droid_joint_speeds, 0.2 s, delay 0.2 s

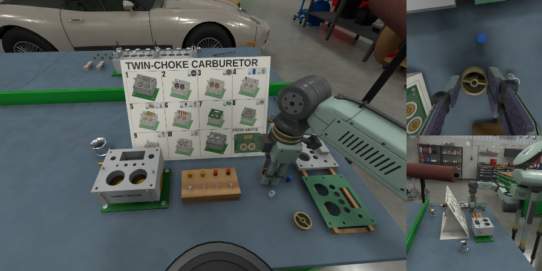R joints 84 99 -71 130 110 -98 -50, 553 -103 891, 0 0 -100, -99 -16 0, 38. Torso joints 585. Base. Head 13 45. Camera 236 18 1317, 69 15 -70, 22 -98 0

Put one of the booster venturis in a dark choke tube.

[-0.12, 0.26, 0.28, 0.02, 0.38, -0.01, 0.77, 0.73, 0.000, 0.000, 0.000, 0.00, 0.00, 0.00]
